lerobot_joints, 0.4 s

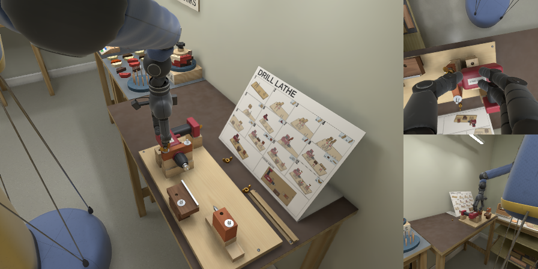R joints 91 70 -118 125 -63 -12 67, 527 -409 157, 1 8 -100, 29 96 8, 33, tips 0 -28 177, 15 27 178, -15 27 178. Torso joints 939. Base. Camera 245 -1098 749, 41 66 -63, 85 -53 0
{"j1.pos": 91.5, "j2.pos": 70.4, "j3.pos": -117.9, "j4.pos": 124.5, "j5.pos": -63.4, "j6.pos": -12.3, "j7.pos": 66.9, "grip.pos": 22, "thumb_x.pos": 0.0, "thumb_y.pos": -28.5, "thumb_z.pos": 176.6, "index_x.pos": 15.2, "index_y.pos": 26.6, "index_z.pos": 177.8, "middle_x.pos": -15.2, "middle_y.pos": 27.1, "middle_z.pos": 177.9, "t1.pos": 938.7, "forward.pos": 0.0, "left.pos": 0.0, "turn_left.pos": 0.0}

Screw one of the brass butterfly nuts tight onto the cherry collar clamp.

{"j1.pos": 91.7, "j2.pos": 73.5, "j3.pos": -117.7, "j4.pos": 122.5, "j5.pos": -63.5, "j6.pos": -10.5, "j7.pos": 53.6, "grip.pos": 21, "thumb_x.pos": 0.0, "thumb_y.pos": -27.6, "thumb_z.pos": 176.9, "index_x.pos": 15.2, "index_y.pos": 26.6, "index_z.pos": 177.7, "middle_x.pos": -15.2, "middle_y.pos": 27.5, "middle_z.pos": 177.7, "t1.pos": 938.7, "forward.pos": 0.1, "left.pos": 0.0, "turn_left.pos": 0.0}
